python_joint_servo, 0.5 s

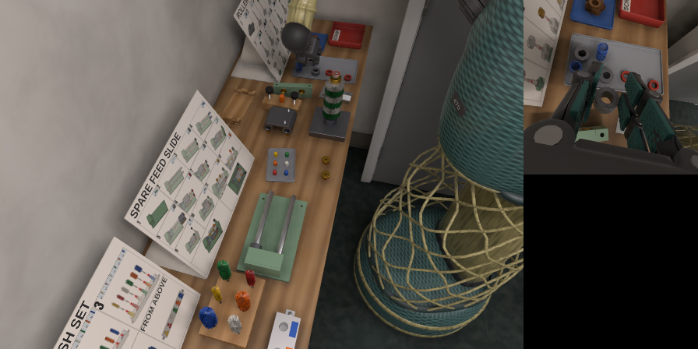R joints 136 47 8 130 -90 -79 -1, 446 -486 136, -34 -56 -76, -87 49 3, 32. Torso joints 707. Base. Camera 694 617 1021, -2 -58 -82, -99 11 -5
arm.servo_j([2.376, 0.813, 0.141, 2.261, -1.564, -1.374, -0.021])
arm.gripper.move(0.032)
torso.move(0.707)
base.move(0.000, 0.000, 0.000)

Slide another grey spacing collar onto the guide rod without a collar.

arm.servo_j([2.335, 0.833, 0.398, 2.267, -1.455, -1.168, -0.025])
arm.gripper.move(0.000)
